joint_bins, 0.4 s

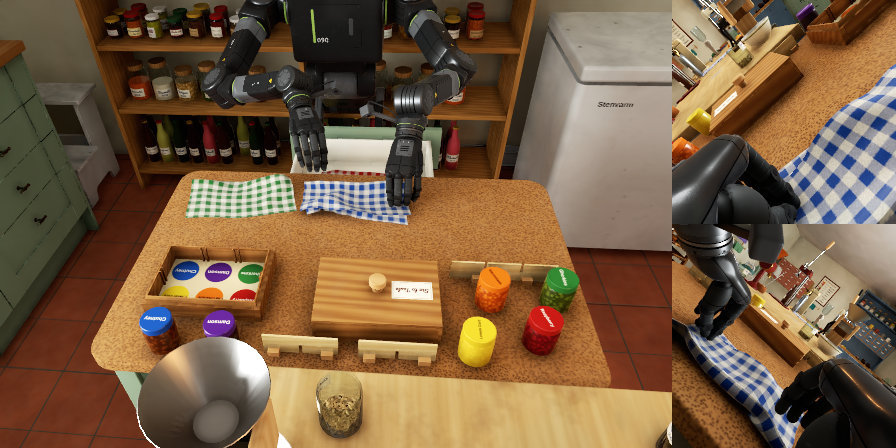R joints 73 17 -59 88 20 -59 44, 673 18 902, 44 16 -88, 83 31 47, 36, tips 15 21 124, 21 72 125, 4 72 125, -13 73 122, -28 76 109. L joints 83 24 -58 57 48 -58 20, 763 197 875, 17 -2 -98, -97 14 -17, 0, tips 13 -45 123, 20 -51 126, 4 -49 124, -13 -48 122, -28 -49 109. Torso joints 190. Base. Camera 1665 186 1590, -75 -10 -66, -11 99 -3

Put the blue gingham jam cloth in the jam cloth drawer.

128 128 128 128 128 128 128 95 128 128 128 128 128 128 128 128 128 128 128 128 128 128 128 131 122 129 116 130 131 122 0 129 125 126 128 130 127 128 129 128 128 128 128 128 128 128 128 128 128 128
